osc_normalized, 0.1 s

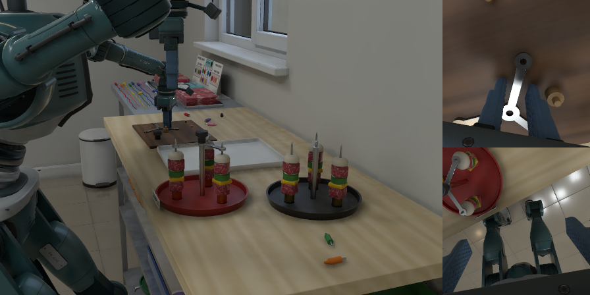R 346 -69 333, 0 0 -100, 0 -100 0, 110. L 303 714 22, -1 0 -100, -22 -98 0, 23. Base. Camera 369 -1086 499, 7 95 -30, 100 -7 0

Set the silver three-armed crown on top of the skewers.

[0.000, 0.000, 0.000, 0.000, 0.000, 0.000, -1.00, 0.000, 0.000, 0.000, 0.000, 0.000, 0.000, 1.00, 0.000, 0.000, 0.000]
